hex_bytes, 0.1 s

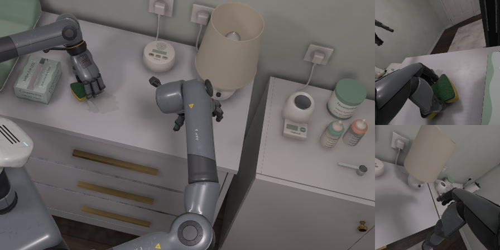R 155 1204 803, 0 100 0, 84 0 55, 96, tips 17 -13 122, 29 106 124, 6 107 125, -18 107 121. L -183 1392 1020, 2 100 1, -63 0 78, 40, tips 16 -17 124, 26 -74 125, 6 -74 125, -15 -75 121. Camera 1410, 9 84 54, 99 -11 0

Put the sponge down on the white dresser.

7FD80080080080080100080080080080080080080080080080080080083976E801800800801BB5800800800800800800800800800800800800
